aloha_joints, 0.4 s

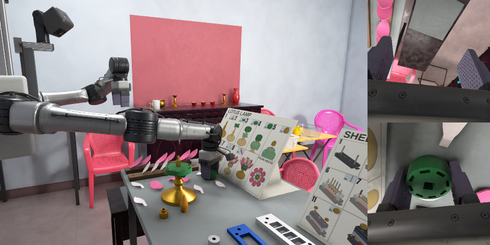R joints 83 35 -97 47 93 -78 -96, 680 -390 801, 0 0 -100, -95 -31 0, 55. L joints 92 10 -64 98 96 -115 89, 448 -18 1077, 0 0 -100, 0 100 0, 94. Torso joints 224. Base. Camera 66 -1083 1178, 56 81 -17, 82 -57 0
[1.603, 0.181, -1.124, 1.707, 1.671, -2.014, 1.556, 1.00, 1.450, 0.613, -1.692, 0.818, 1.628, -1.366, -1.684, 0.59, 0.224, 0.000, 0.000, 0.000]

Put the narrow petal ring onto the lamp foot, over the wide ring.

[1.603, 0.180, -1.124, 1.706, 1.671, -2.013, 1.556, 1.00, 1.493, 0.650, -1.702, 0.886, 1.635, -1.395, -1.690, 0.48, 0.224, 0.000, 0.000, 0.000]
